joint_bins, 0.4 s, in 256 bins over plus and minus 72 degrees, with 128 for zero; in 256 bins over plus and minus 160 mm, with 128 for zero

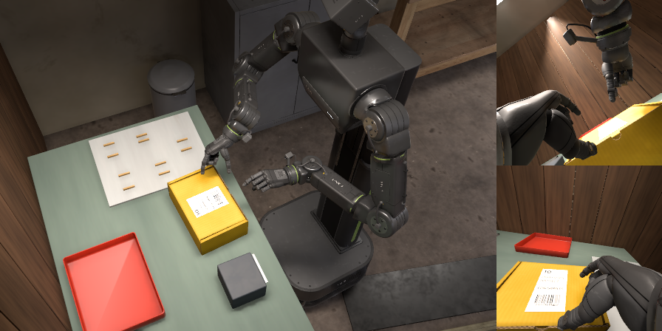R joints 17 33 -50 128 -3 -76 93, 456 -65 151, 25 47 -85, 92 -38 6, 48, tips 13 -2 105, 12 81 105, 5 37 62, -8 33 55, -18 33 50. L joints 3 33 -73 117 -83 -68 104, 380 28 134, 81 -19 -55, -57 -4 -82, 34, tips 13 -7 105, 13 -72 106, 5 -37 62, -8 -33 55, -18 -33 50. Torso joints 859. Base. Camera 866 814 1547, -30 -50 -82, -88 48 3

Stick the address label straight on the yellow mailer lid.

111 159 144 148 138 138 137 190 128 125 127 128 130 127 128 128 128 128 128 128 128 128 128 118 146 131 143 123 127 133 191 128 137 127 128 119 127 128 128 128 128 128 128 128 128 128 128 128 128 128
